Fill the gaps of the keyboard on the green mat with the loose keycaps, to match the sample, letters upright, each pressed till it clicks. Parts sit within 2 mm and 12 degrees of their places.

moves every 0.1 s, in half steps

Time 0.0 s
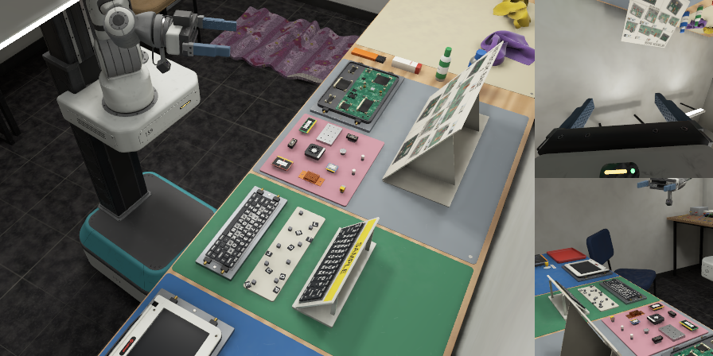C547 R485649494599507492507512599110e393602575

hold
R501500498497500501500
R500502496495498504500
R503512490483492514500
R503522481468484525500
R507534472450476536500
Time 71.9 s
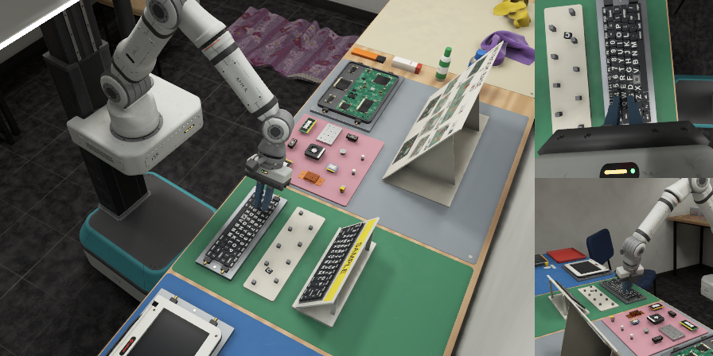C547 R497759468481593469414499550008e449645527

hold
hold
hold
R500506500
R500510500
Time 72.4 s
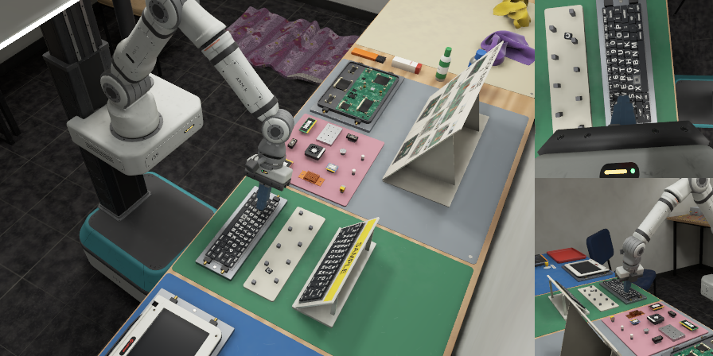C547 R497760468480593469414499551000e449645526

R500514500
R500512500
R497510501
R497510501
hold
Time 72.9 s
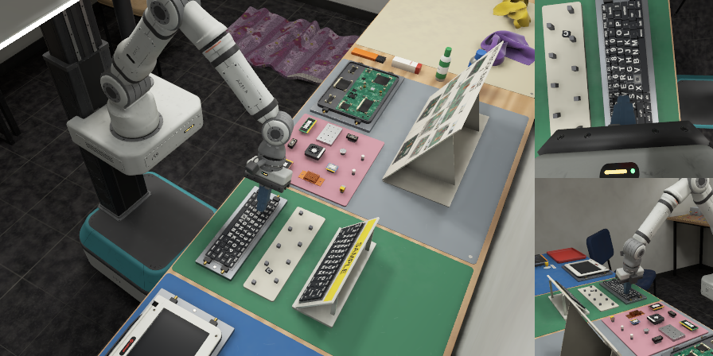C547 R498761468481593468414499550000e450645526

hold
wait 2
R498504499
R498498499502500501519
R499488497502498501500
R499478490500490500500
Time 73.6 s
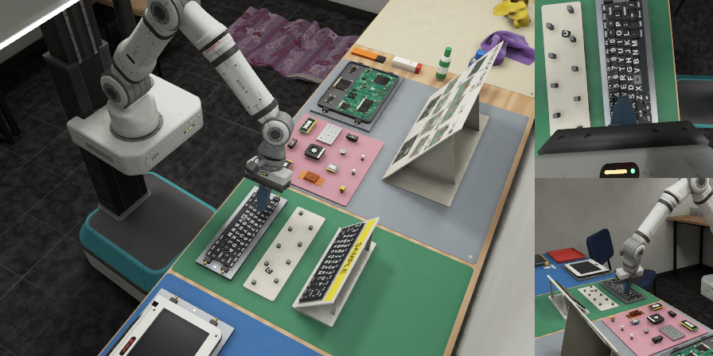C547 R497761468481593469414499550000e449645526

R504476468501472498500
R509482443505450498500
R511492419507430499500
R513498407505418498500
R513504402503414499500
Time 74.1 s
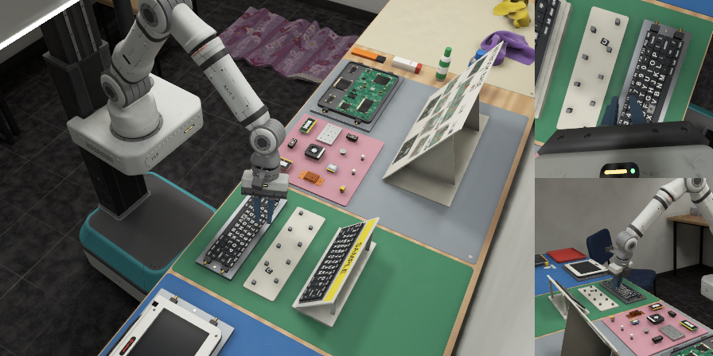C547 R499757455494594468401498514019e445645520

R513506402501416498500
R513510407498418499500
R512510408497420498500
R511510419495426497500
R509508430493438496500
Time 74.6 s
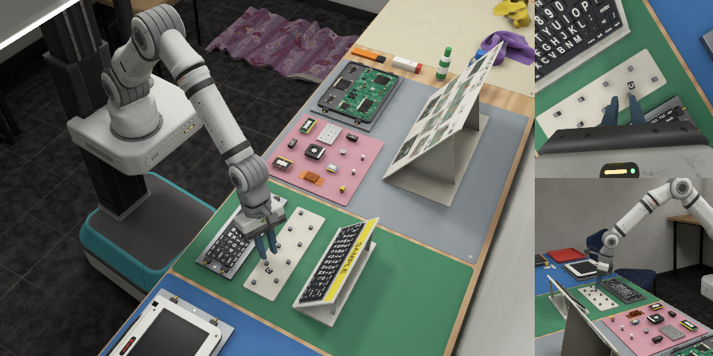C547 R503760430520594474419500441019e442652506

R507506451495456497500
R504502472497474498500
R503502490498488499500
hold
hold
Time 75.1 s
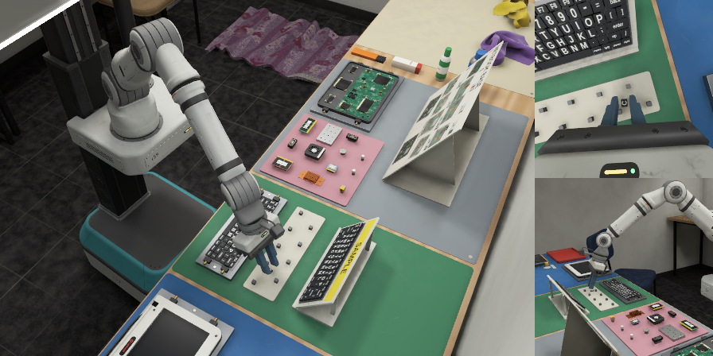C547 R504761423527593476434500425019e442656501

hold
hold
R500506500500498500500
R500514500501496498500
R500518500
R499516502
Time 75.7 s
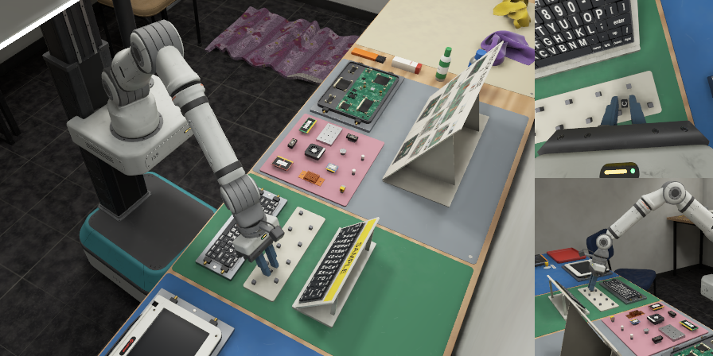C547 R504763423528593477436501423019e442657500

hold
R500504500
R500500500
R500500500500500500490
hold
hold
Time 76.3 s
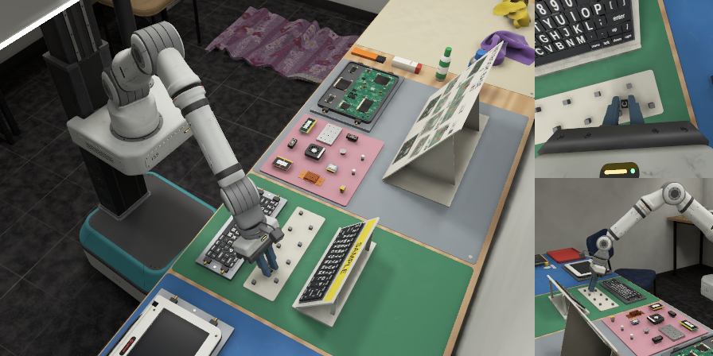C547 R504765423528593477436501423012e442657500

hold
hold
R500500500500500500497
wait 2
R500494500
R500488500
R500478500
R499472502500502500500
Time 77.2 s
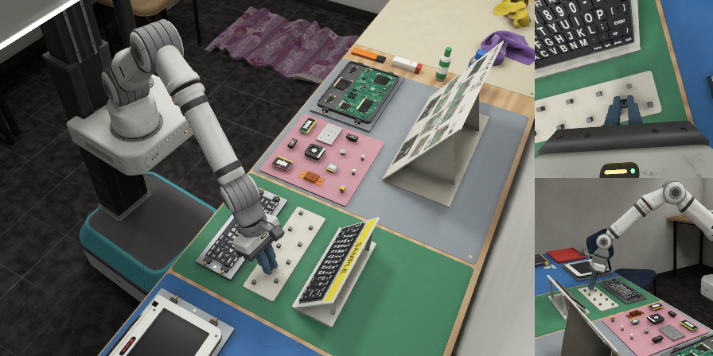C547 R504762423528593477436501423012e442657500

R493470512502512501500
R486474529503528504500
R476480551503552504500
R468490569504570505500
R464498581505580503500
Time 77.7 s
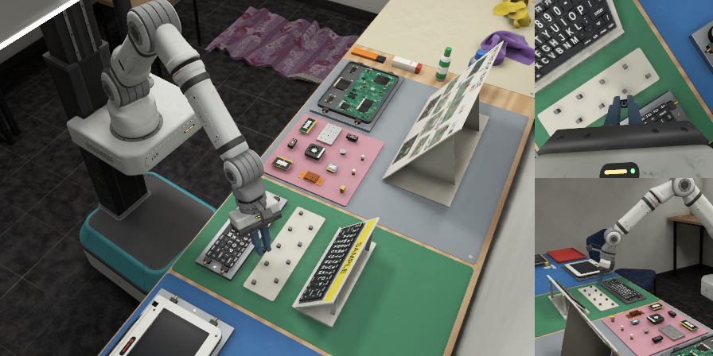C547 R500757432517594472415500448012e440649509

R462504584503584502500
R461508586502588501500
R459510587498592499500
R460510585496590500500
R465510575495578502500
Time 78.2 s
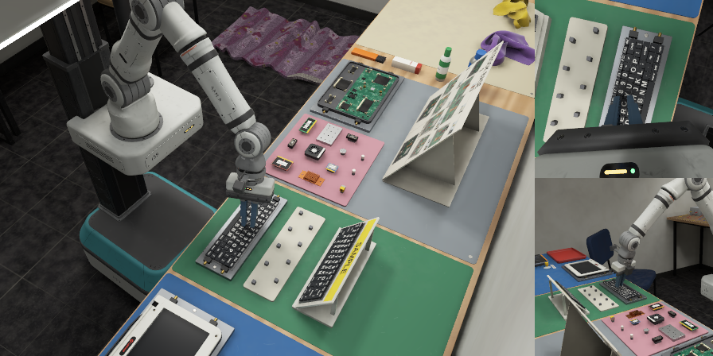C547 R490759453493594467402500521012e441643521

R474506559496562503500
R482506536499538502500
R490502517499520502500
hold
hold
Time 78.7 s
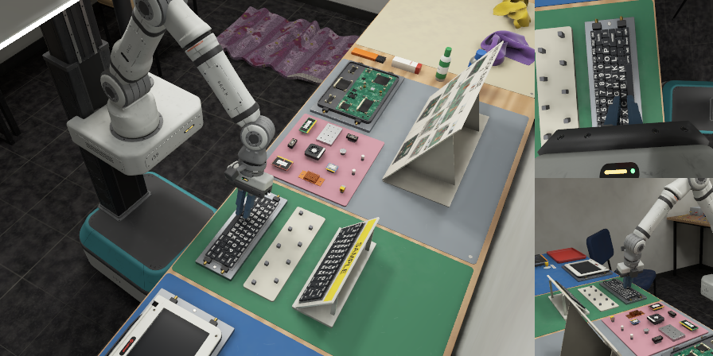C547 R486759462481593469413499550012e443642524

hold
R500500500
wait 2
R499504502
R501508503
R501508503
R500506500
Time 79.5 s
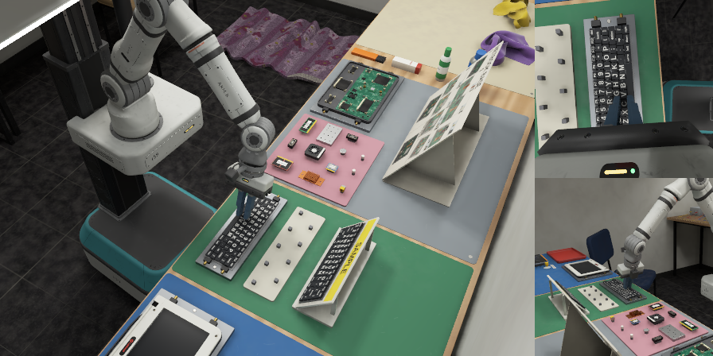C547 R486761462481593469413499550012e443643524

R500504500
R500502500500500500505
R500500500
hold
hold
hold
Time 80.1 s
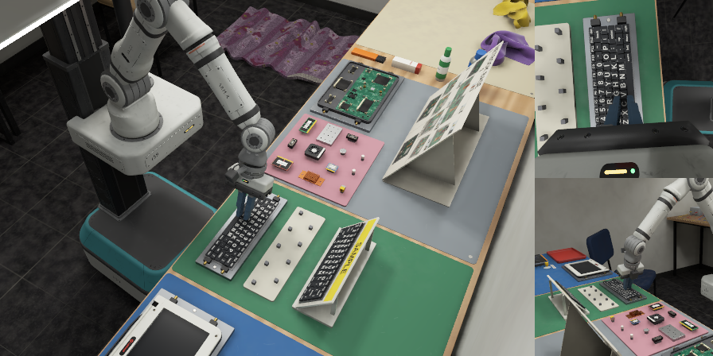C547 R486761462481593469413499550012e443643524

hold
hold
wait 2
R498492499
R497486496500500500483
R497486496
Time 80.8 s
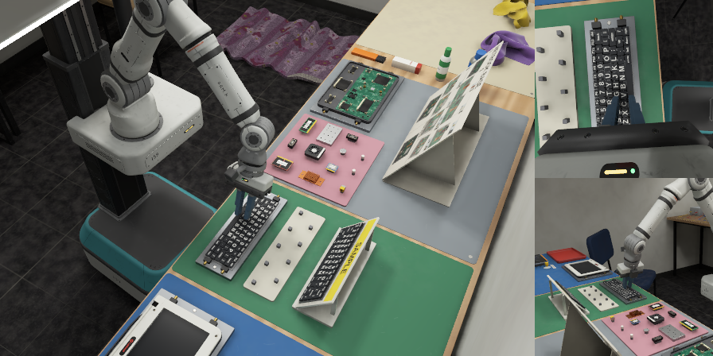C547 R486760462481593469413499550017e443642524

hold
hold
hold
hold
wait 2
R500506500
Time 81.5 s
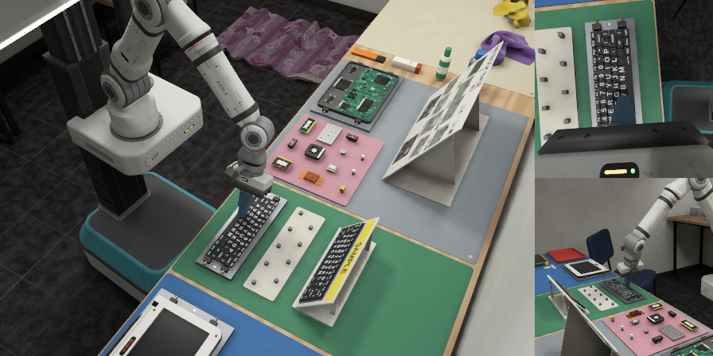C547 R486759462481593469413499550000e442642524

R500510500
R500514500
R500510500
R500508500
R500510500
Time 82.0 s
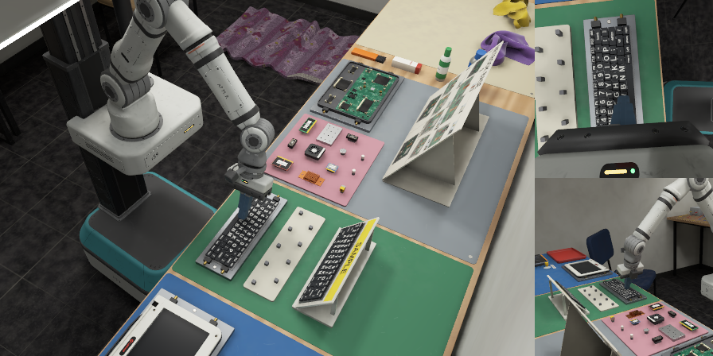C547 R486761462481593469413499550000e443643524

hold
hold
R500502500
R500490500501500498540
R496468503502500497540
R493444508502500492540
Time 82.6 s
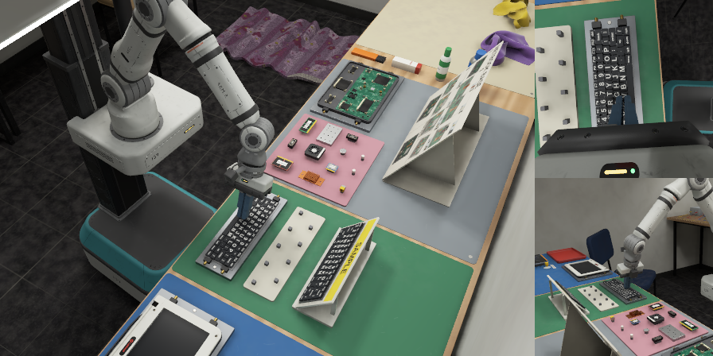C547 R486759462482593469413500550008e442642525

R486434517502498480540
R478432527503496470540
R472436535505494462540
R472442535506494460540
R476456530506494464540
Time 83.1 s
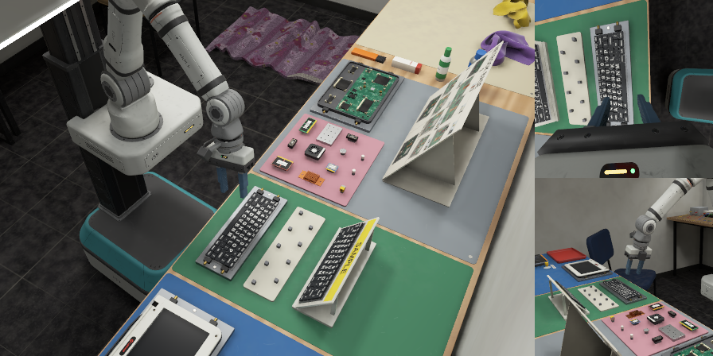C547 R481744468504596472414518547048e422631537

R480468523504496472540
R489482517503498481540
R493490508503498490540
hold
R499500502500500500500
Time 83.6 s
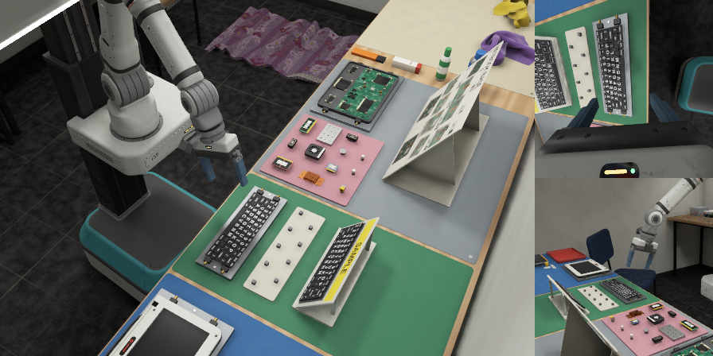C547 R477738472523594475417532546093e414628543

hold
hold
hold
hold
hold
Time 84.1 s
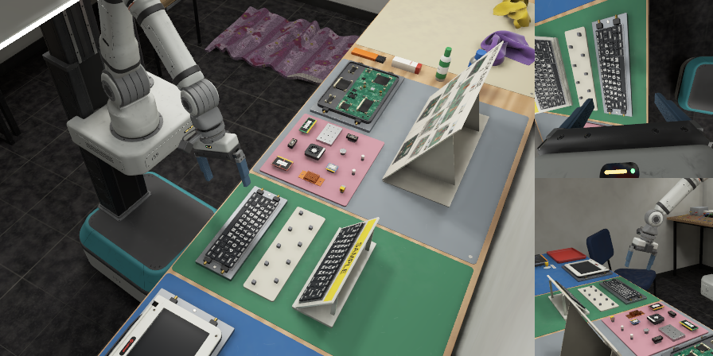C547 R477738472522594475417532546110e414628544

hold
hold
hold
hold
hold
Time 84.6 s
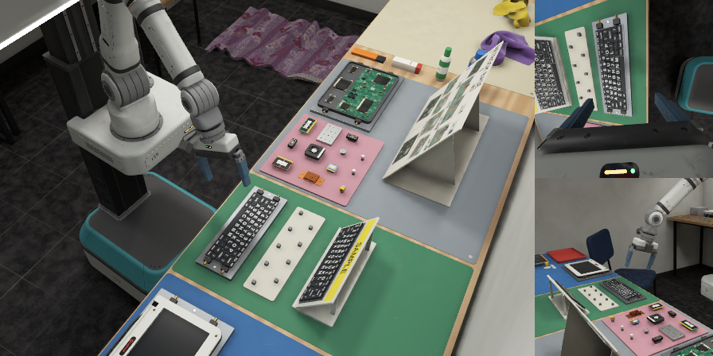C547 R477738472522594475417532546110e414628544

done
